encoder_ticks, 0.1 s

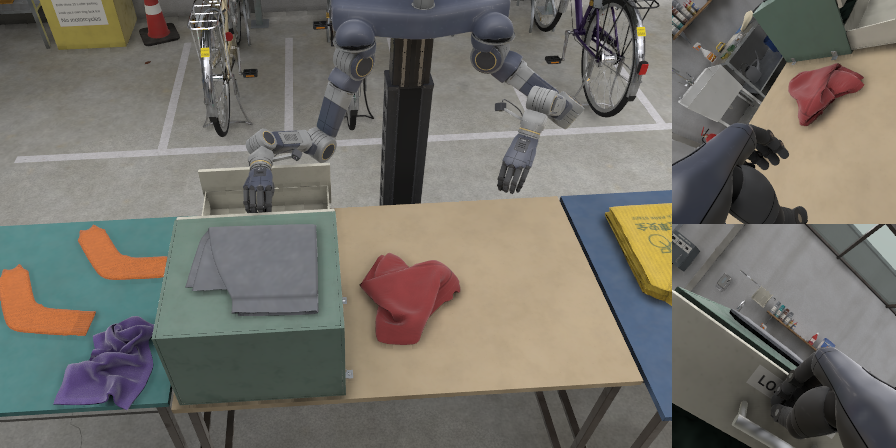R joints 58 32 -14 88 60 -56 -44, 565 -486 1057, 67 -1 -74, 74 -1 67, 0, tips 15 40 124, 21 50 125, 4 44 122, -12 49 121, -28 53 110. L joints 62 61 -64 113 67 -86 2, 455 200 1042, 0 0 -100, -82 58 0, 59, tips 15 -10 124, 21 -84 125, 4 -84 126, -13 -85 122, -28 -87 110. Torso joints 614. Base. Camera 1724 -346 2181, -70 3 -71, 6 100 -2
2704,2412,1890,3051,2725,1409,1548,0,15,40,124,21,50,125,4,44,122,-12,49,121,-28,53,110,2749,2737,1322,3330,2813,1072,2070,59,15,-10,124,21,-84,125,4,-84,126,-13,-85,122,-28,-87,110,614,0,0,2048

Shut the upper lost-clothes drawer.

2714,2414,1888,3072,2712,1376,1570,0,15,45,123,21,48,125,4,49,125,-13,51,122,-28,53,110,2733,2740,1321,3317,2799,1077,2083,60,15,-9,124,21,-83,125,4,-84,126,-13,-85,122,-28,-87,110,614,0,0,2049
